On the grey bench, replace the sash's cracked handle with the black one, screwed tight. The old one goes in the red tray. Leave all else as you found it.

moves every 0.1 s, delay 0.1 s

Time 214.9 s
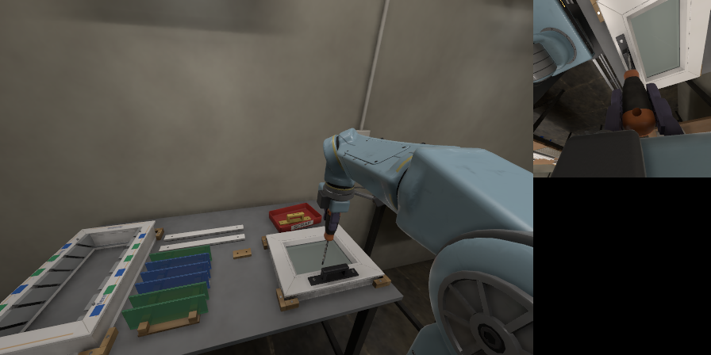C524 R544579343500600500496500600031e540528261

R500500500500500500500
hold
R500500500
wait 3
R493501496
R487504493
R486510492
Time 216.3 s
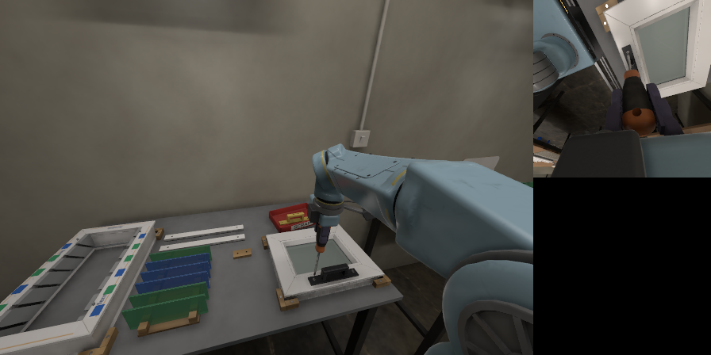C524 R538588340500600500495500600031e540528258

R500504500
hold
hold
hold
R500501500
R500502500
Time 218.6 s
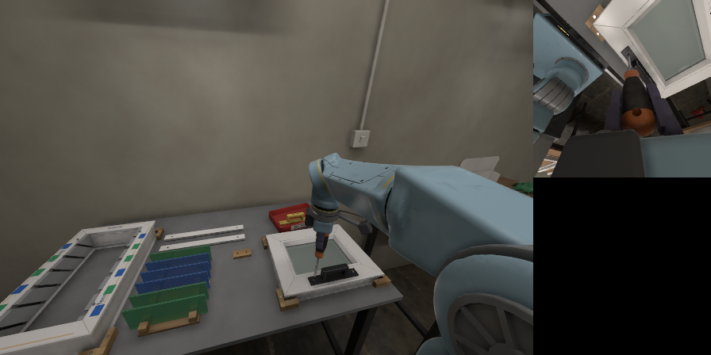C524 R536591340501600500533499595031e539528259

R496504504500535501500
R496504504500535501500
R497504505500535501500
R498504505500536501500
R498504505501535501500
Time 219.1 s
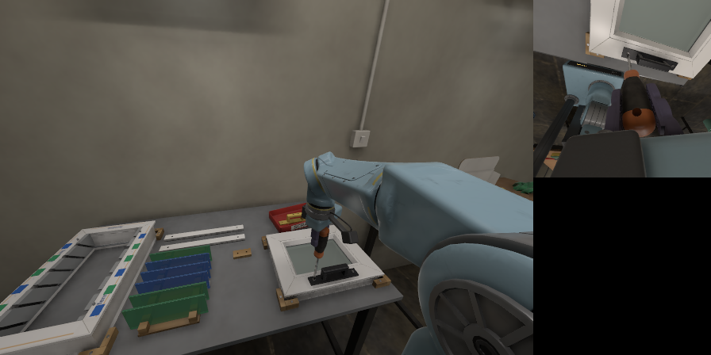C524 R534591342501600500581499558031e538528261

R499504504501526501500
R500504503501518501500
R500504503501515501500
R500504503501514501500
R500504503501513501500
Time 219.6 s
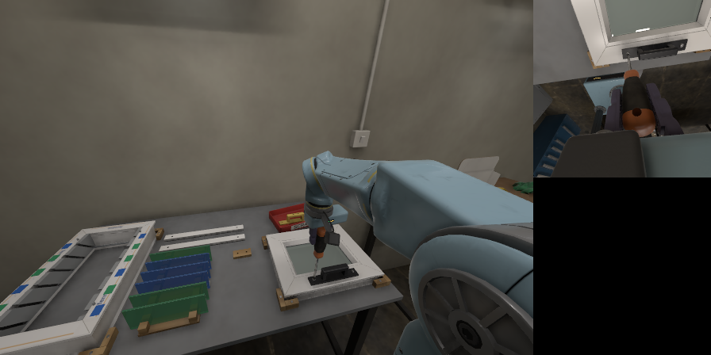C524 R534591344501600499597499523031e538527263

R500504502501514501500
R500504502501514501500
R500504503501514501500
R500504503501514501500
R501504503501514501500
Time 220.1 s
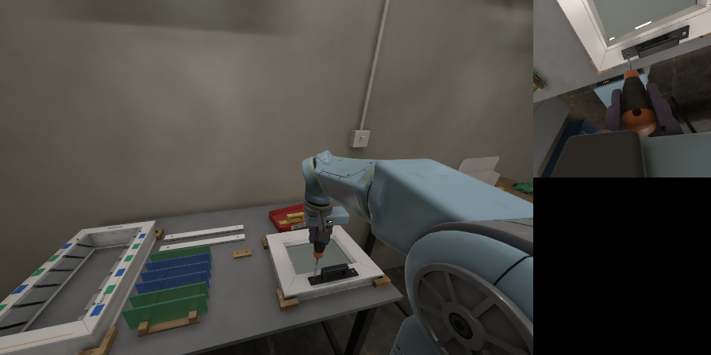C524 R534591345501600499600499505031e538527264

R501504503501514501500
R501504503501515501500
R500504502501515501500
R501504502501514501500
R501504502501514501500
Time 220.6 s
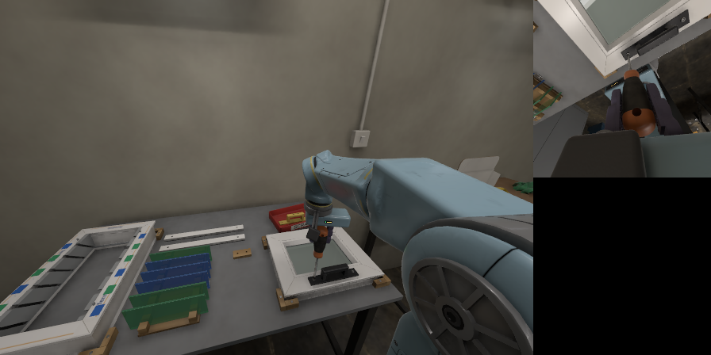C524 R534591345501600500599499484031e538527265

R501504503500515501500
R500504503500515501500
R500500499500495500500
hold
R500500499
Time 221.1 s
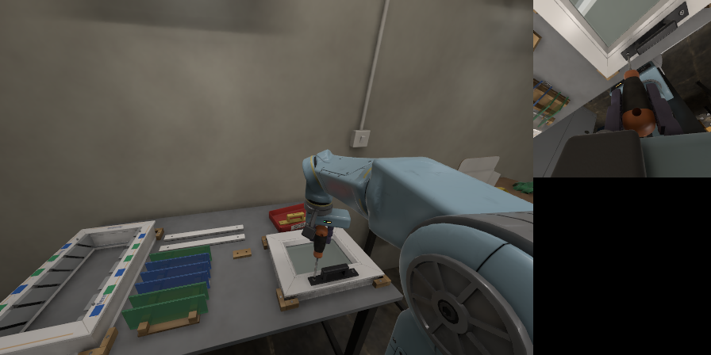C524 R534591345500600499598499479031e538527265

R500500500500501500500
hold
R500499500
R500497500
R500496500
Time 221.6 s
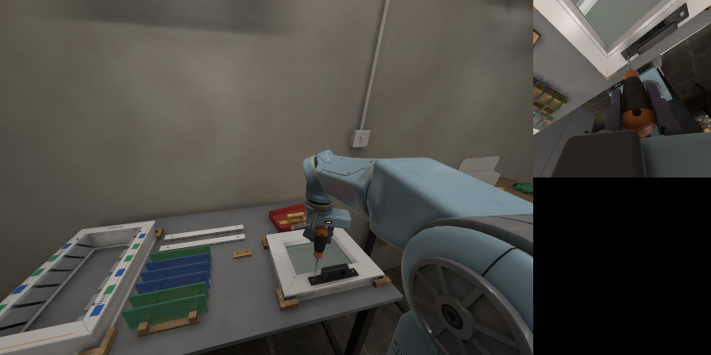C524 R534591345500600500598500478031e538527265

hold
hold
hold
R498497503501499500500
R495494508
R488495517503498499500
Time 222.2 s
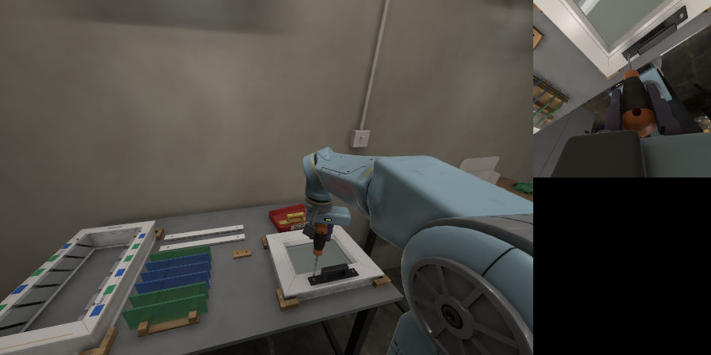C524 R533589347500600500598500479031e538527266

R482498527505496499500
R477500536507495499500
R475500541508495499500
R473501543509494499500
R472501545510494500500
